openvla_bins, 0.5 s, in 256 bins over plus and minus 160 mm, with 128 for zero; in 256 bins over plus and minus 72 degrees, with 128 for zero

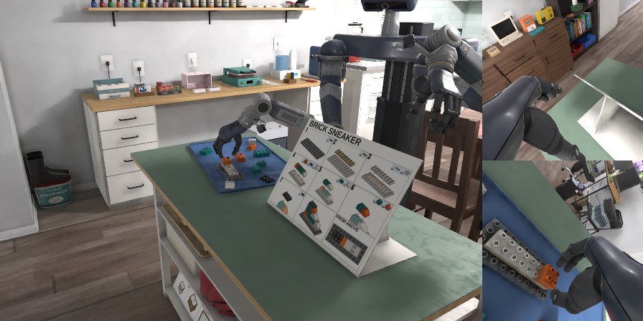R -51 -28 1472, -11 77 63, -96 9 -27, 35, tips 13 23 124, 23 73 126, 5 74 125, -10 42 56, -22 42 51. L 452 -98 951, -36 89 27, -8 -31 95, 96, tips 15 12 123, 21 -106 124, 4 -106 125, -13 -107 122, -28 -104 102. Base. Camera 569, -1 -93 -36

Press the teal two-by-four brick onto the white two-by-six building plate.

170 80 153 126 185 150 104 129 129 128 128 126 127 129 126 128 128 127 132 128 126 134 128 128 128 128 128 128 255 128 128 128 128 128 128 128 128 128 128 128 128 128 128 128 128 128 128
